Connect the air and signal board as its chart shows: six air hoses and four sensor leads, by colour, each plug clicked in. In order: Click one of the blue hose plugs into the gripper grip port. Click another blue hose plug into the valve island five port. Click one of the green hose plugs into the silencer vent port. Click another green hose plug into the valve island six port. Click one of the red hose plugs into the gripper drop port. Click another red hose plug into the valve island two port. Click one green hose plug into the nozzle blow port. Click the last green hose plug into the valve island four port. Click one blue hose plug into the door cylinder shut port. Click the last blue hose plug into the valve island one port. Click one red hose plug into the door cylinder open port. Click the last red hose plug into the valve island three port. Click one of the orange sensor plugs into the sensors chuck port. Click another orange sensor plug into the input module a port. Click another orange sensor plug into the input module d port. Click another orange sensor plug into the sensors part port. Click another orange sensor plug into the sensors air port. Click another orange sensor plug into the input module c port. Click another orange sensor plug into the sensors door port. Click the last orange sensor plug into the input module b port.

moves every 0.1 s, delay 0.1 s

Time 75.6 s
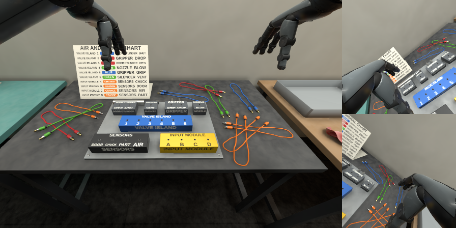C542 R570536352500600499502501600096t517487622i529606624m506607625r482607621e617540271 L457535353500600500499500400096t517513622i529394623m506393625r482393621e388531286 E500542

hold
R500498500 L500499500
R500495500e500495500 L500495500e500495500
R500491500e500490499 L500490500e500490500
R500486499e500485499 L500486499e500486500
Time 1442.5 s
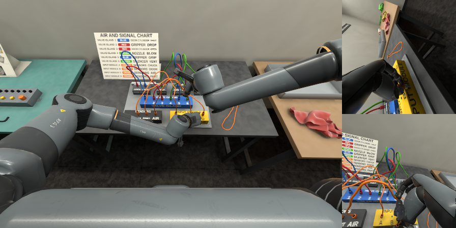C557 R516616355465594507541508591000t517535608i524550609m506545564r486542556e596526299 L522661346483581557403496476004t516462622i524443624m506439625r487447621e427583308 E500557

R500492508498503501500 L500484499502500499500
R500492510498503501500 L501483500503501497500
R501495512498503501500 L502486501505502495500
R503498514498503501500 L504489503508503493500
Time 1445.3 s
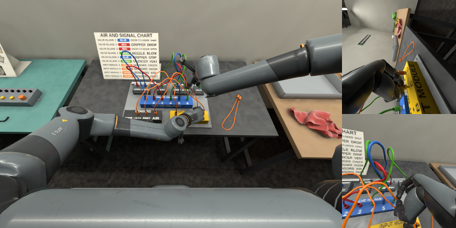C557 R521624372462593504551517584000t517535608i524550609m506545564r486542556e592530304 L529658354501571570403518484003t517462622i524445624m506440625r487447621e426591302 E500557

L501501504t507471486i499515493
L501501504t507470485i499516493m500517491
L501502505
L502502506i499515493
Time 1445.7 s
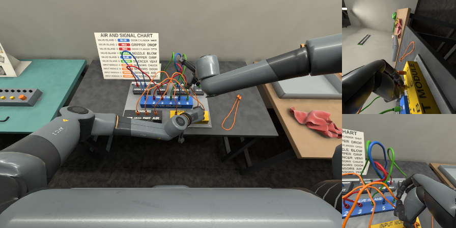C557 R521624372462593504551517584000t517535608i524550609m506545564r486542556e592531304 L530658355501571570403518484003t517462622i524446623m506440625r487447621e427591303 E500557

L502502506
L500504504
L499505502
L499505501
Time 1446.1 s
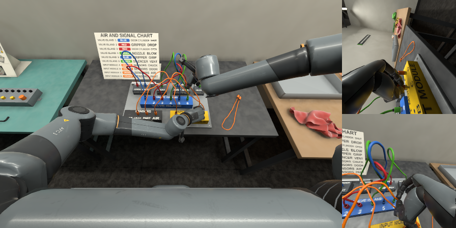C557 R521624372462593504551517584000t517535608i524550609m506545564r486542556e592531304 L530658355502571570403518484003t516462622i524446623m506439625r487447621e427591303 E500557

L499504501
L499504502m500519489
hold
L500504503
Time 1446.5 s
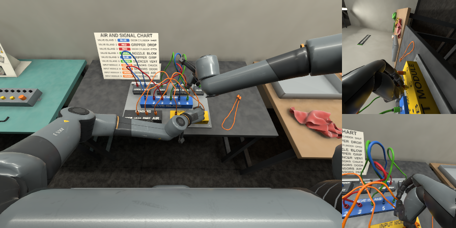C557 R521624372462593504551517584000t517535608i524550609m506545564r486542556e592531304 L530659355502571570403518484003t516462622i524446623m506439625r487447621e427591303 E500557

hold
hold
Lt503493499i499508496m500508498r499493499
Lt506480493i499510495m500515493
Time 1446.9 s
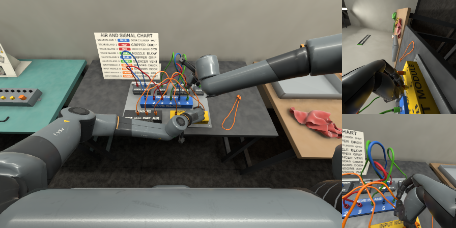C557 R521624372462593504551517584000t517535608i524550609m506545564r486542556e592531304 L530659355502571570403518484003t516462622i524446623m506439625r487447621e427592303 E500557

Lr499493499
Lm500513493r499490501
Lr499489501
Lt506479493r499489501
